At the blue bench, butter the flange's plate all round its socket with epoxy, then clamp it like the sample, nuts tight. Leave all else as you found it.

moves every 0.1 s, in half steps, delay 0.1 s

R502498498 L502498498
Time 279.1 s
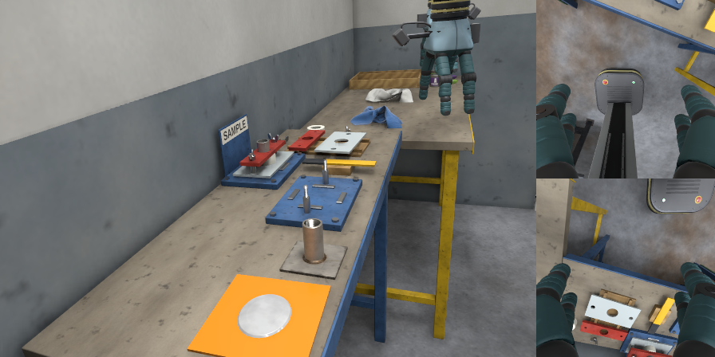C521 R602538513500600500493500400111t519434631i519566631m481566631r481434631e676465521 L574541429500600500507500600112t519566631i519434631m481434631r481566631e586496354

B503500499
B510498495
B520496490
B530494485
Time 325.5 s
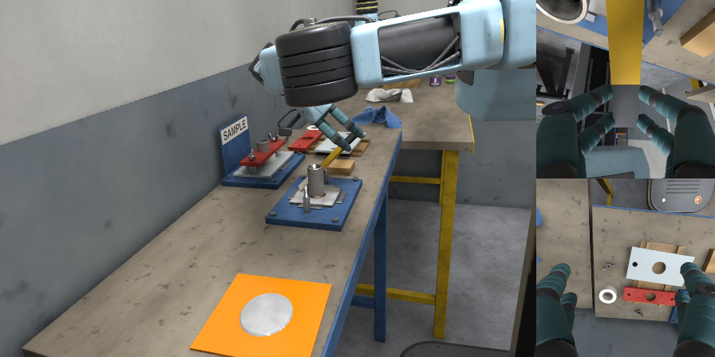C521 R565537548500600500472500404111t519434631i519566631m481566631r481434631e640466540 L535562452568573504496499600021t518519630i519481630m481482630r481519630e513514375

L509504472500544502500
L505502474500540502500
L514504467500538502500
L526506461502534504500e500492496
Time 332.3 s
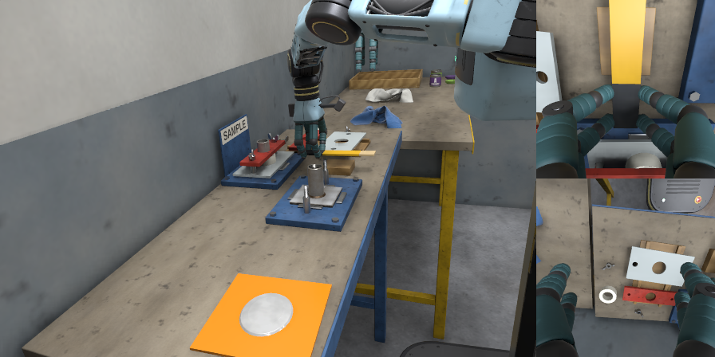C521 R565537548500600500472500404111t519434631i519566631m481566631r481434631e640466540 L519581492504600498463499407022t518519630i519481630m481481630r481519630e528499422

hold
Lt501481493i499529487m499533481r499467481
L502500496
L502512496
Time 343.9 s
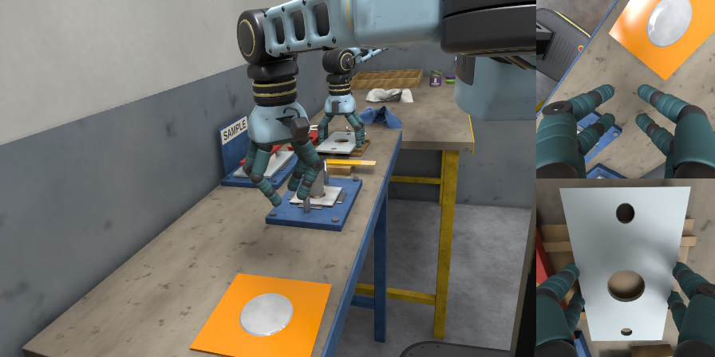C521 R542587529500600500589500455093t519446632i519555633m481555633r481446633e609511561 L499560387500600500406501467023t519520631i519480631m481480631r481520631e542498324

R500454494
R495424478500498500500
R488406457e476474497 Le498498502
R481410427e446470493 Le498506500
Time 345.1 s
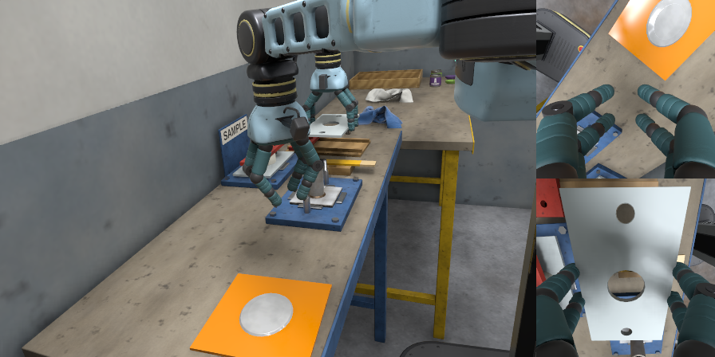C521 R530563488501600501591500459093t519446632i519555633m481555633r481446633e577502551 L499560386500600500406500467023t519520631i519480631m481480631r481520631e542499324

R462502366
R462504366498496502500
R464506368
R464508372498496502500
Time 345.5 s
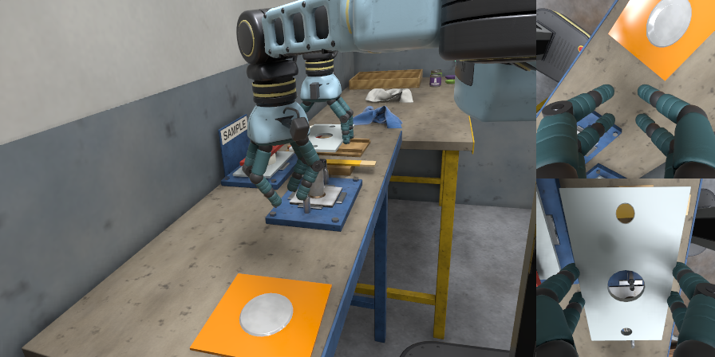C521 R522564462501600501592499461093t519446632i519555633m481555633r481446633e556502529 L499560386500600500406501467023t519520631i519480631m481480631r481520631e542499323

R466512379
R473518403
R481522431496498502500
R490516464
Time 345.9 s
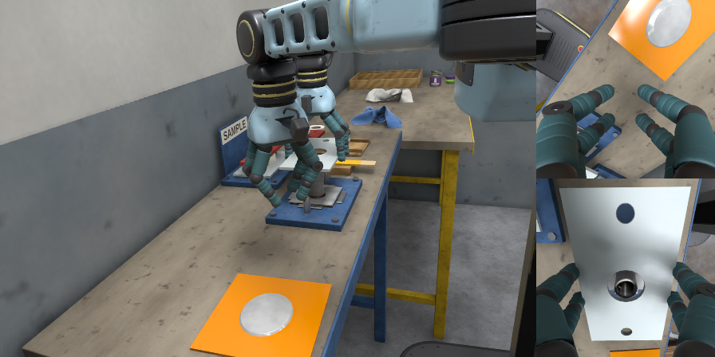C521 R517566445501600501593499462093t519446632i519555633m481555633r481446633e549503515 L499560386500600500406501467023t519520631i519480631m481480631r481520631e542499323

hold
hold
hold
hold
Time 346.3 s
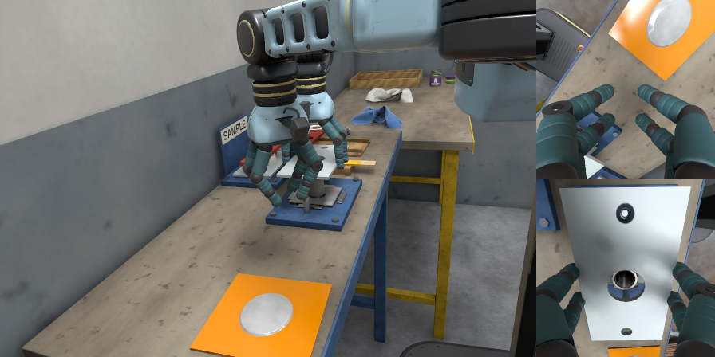C521 R516568442500600500593499463093t519446632i519555633m481555633r481446633e548505511 L499560386500600500406501467023t519520631i519480631m481480631r481520631e542499324

hold
hold
hold
hold
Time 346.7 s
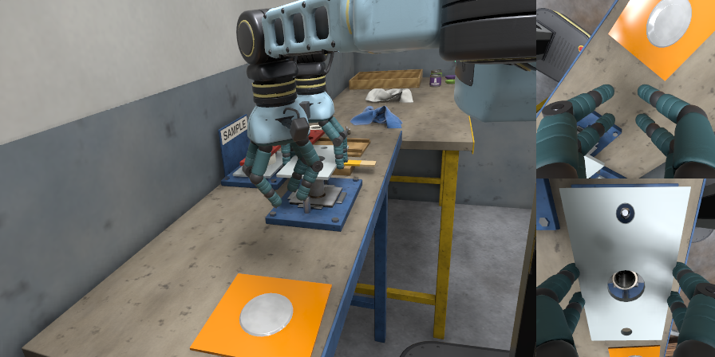C521 R515568442500600500593500463093t519446632i519555633m481555633r481446633e548505511 L499560386501600500406501467023t519520631i519480631m481480631r481520631e542499323

hold
R502504504
R502512504
R504530504
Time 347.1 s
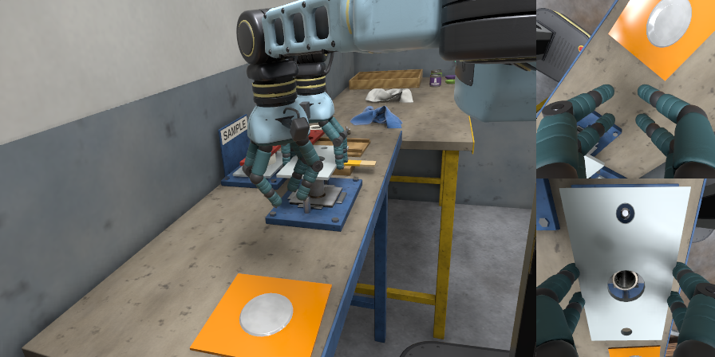C521 R516569442500600500593499463093t519446632i519555633m481555633r481446633e548505511 L499560386501600500406501467023t519520631i519480631m481480631r481520631e542499323

R504544502
R502548502
R502546502
R502536500
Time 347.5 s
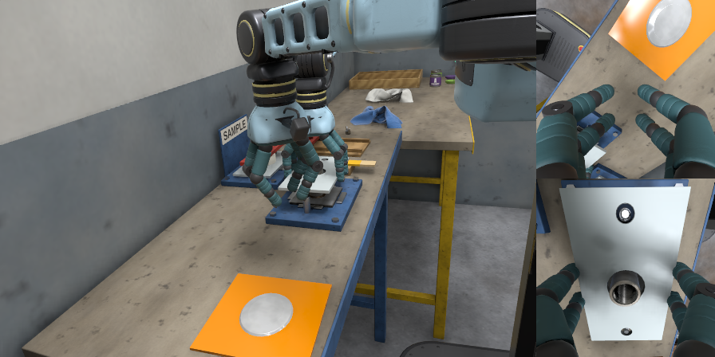C521 R515577442501600500593499463093t519446632i519555633m481555633r481446633e548509511 L499560386501600500406501467023t519520631i519480631m481480631r481520631e542499323

R504526502
R504514502
hold
R502500502
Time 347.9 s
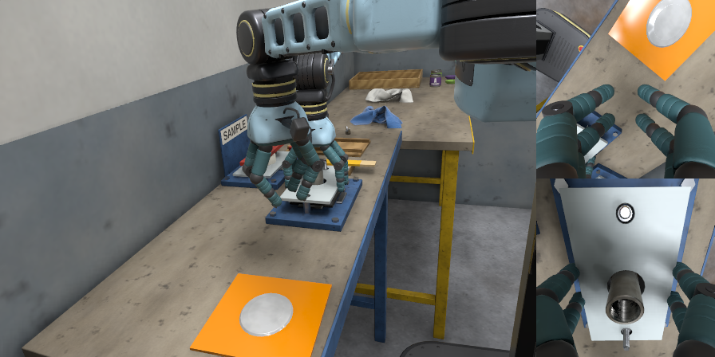C521 R516580442500600500593499463093t519446632i519555633m481555633r481446633e547511511 L499560386501600500406501467023t519520631i519480631m481480631r481520631e542499323

hold
hold
R502508500
R502518500
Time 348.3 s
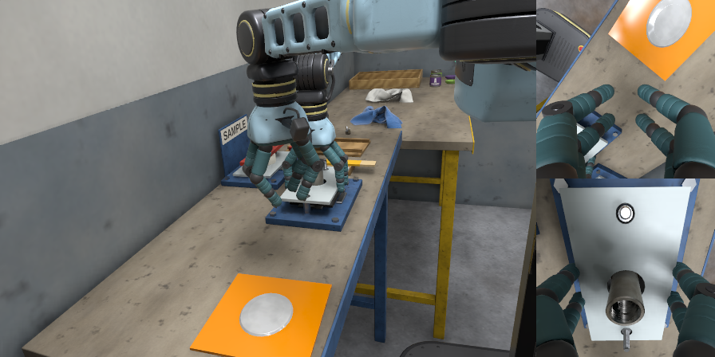C521 R516581442500600500593500463093t519446632i519555633m481555633r481446633e547511511 L499560386501600500406501467023t519520631i519480631m481480631r481520631e542499323

R502524502
R502522502500502500500
R502514502
hold
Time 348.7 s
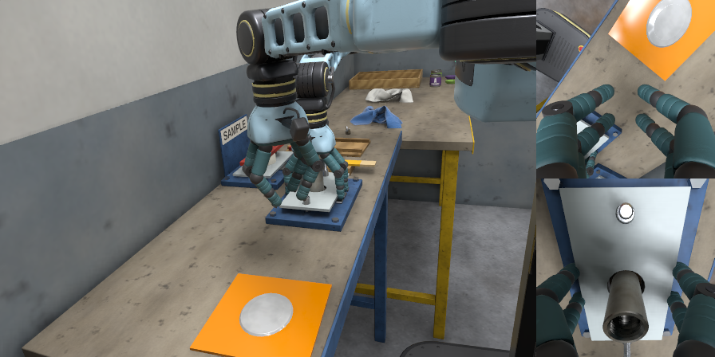C521 R516585442501600500593499462093t519446632i519555633m481555633r481446633e547513510 L499560386501600500406501467023t519520631i519480631m481480631r481520631e542499323

hold
hold
R502500502t500515502i500475502m500475502r500524502
Rt500501500i500501500m500501500r500501500
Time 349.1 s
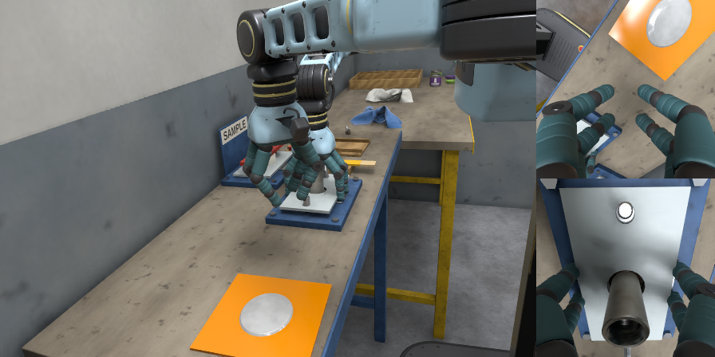C521 R515585442500600500593500462093t519446632i519555633m481555633r481446633e547513510 L499560386501600500406501467023t519520631i519480631m481480631r481520631e542499323

Rt500498500i500502500m500502500r500498500
Rt500496500i500504500m500504500r500496500
Rt500496501i500503501m500503501r500496501
hold
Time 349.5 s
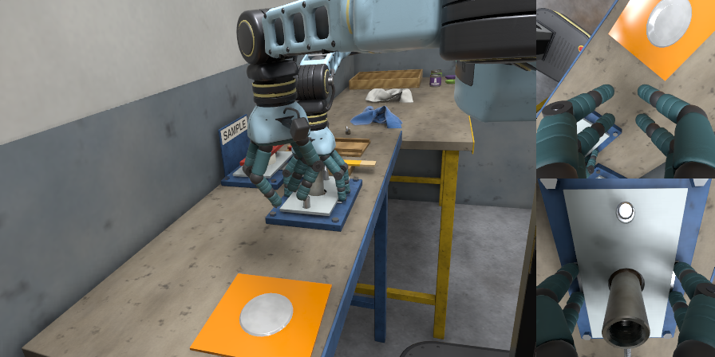C521 R515585442500600500593500462100t519442632i519559632m481559632r481442632e547513510 L499560386501600500406501467023t519520631i519480631m481480631r481520631e542499323

hold
Ri500499500
hold
hold
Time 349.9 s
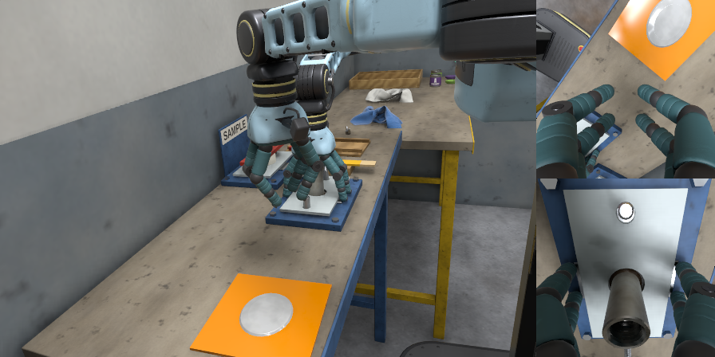C521 R515585442500600500593499462104t519440633i519560633m481561633r481440633e547513510 L499560386501600500406501467023t519520631i519480631m481480631r481520631e542499323

R502478500
R502456502
R502434506t500498499i500501499m500500499r500499499
R505430518t500497499i500503499m500501499r500498499
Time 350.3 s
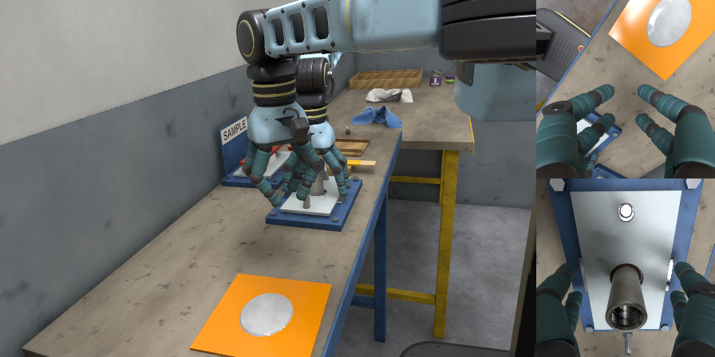C521 R515579443500600500593500462103t519440633i519560633m481561633r481440633e548510511 L499560386501600500406501467023t519520631i519480631m481480631r481520631e542499323

R508438552t500496499m500502499r500497499
R512454590t500503499i500497499m500498498r500501498
R514468619t500510499i500491499m500491499r500508499
R514480633i500490499r500509499
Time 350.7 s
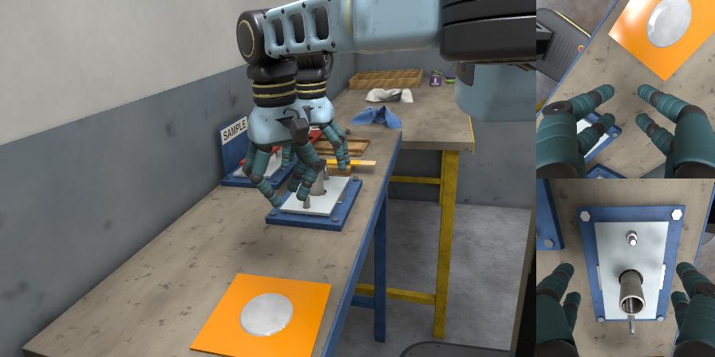C521 R517570455500600499593500462100t519442632i519558632m481559632r481441632e552506523 L499560386501600501406501467023t519520631i519480631m481480631r481520631e542499323

R515488637t500511499i500490499m500490499r500510499
R517492637t500512500i500489500m500489500r500510500e568488593
R517494637t500505500i500490500m500489500r500511500
R517496639t500506500i500495500m500495500r500504500
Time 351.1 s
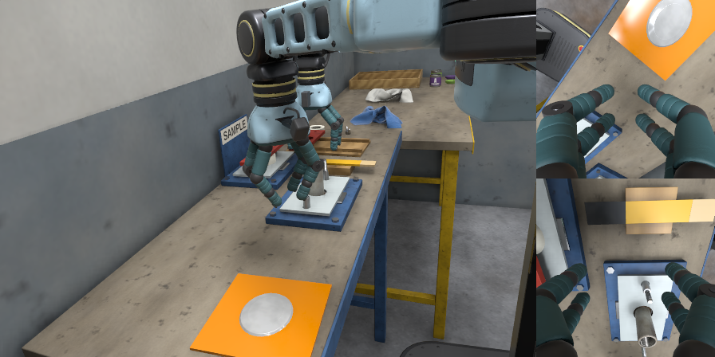C521 R519568478500600499593500462075t519455631i519546631m481547631r481453632e564504540 L499560386501600501406501467023t519520631i519480631m481480631r481520631e543499323

R517496639i500496500m500496500r500504500
R517498641i500497500m500497500r500502500
R515500639t500509500i500485499m500485499r500515499
R515500639t500503500i500496500m500497500r500503500
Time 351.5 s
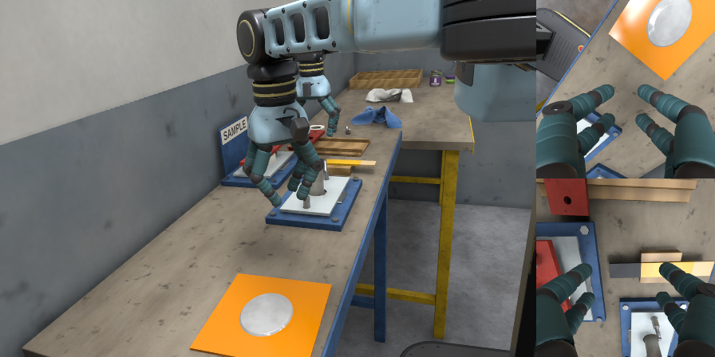C521 R522568502500600499593500462065t519459631i519540631m481541631r481458631e579504552 L499560386501600500406501467023t519520631i519480631m481480631r481520631e543499323

R515502637t500499500i500502500m500501500
R517502637m500506500r500495500e576504532
R517502637e567502525
R517504637e561502519
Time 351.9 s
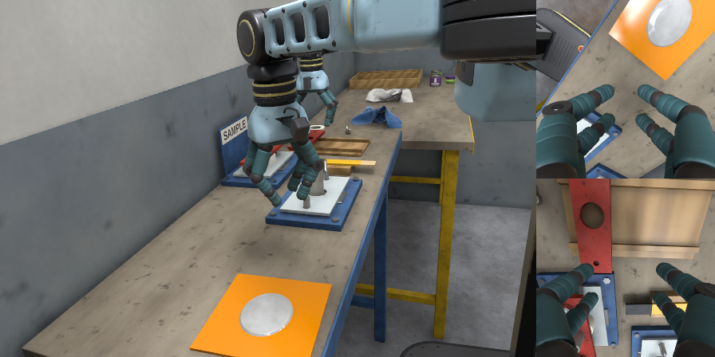C521 R524568526500600499593499462066t519458631i519541631m481541631r481459631e593505558 L499560386501600500406501467023t519520631i519480631m481480631r481520631e542499323

R515504637e551502514
R515506637
R514508635
R516510635
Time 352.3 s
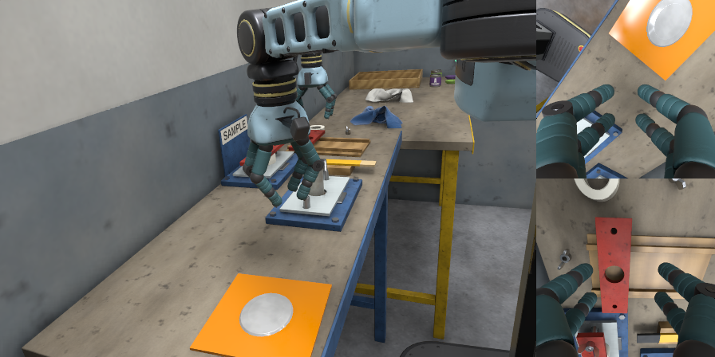C521 R526569549500600499593499462067t519458631i519542631m481542631r481458631e602506561 L499560387500600500406501467023t519520631i519480631m481480631r481520631e542499323

R514516631504500502500
R514520621
R510526594
R507528564
